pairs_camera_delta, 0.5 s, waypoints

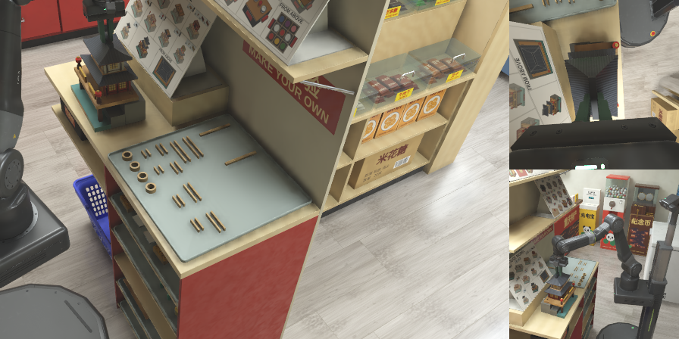R -446 -399 1663, -11 71 69, -86 28 -43, 12. Base. Camera 1179, 12 -71 -69

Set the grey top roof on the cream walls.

position x=+0 y=+1 z=+1 rotation rx=-0.1 ry=-0.5 rz=+0.1 grip=+15 | base forward=+0 left=+0 turn_left=+0.0
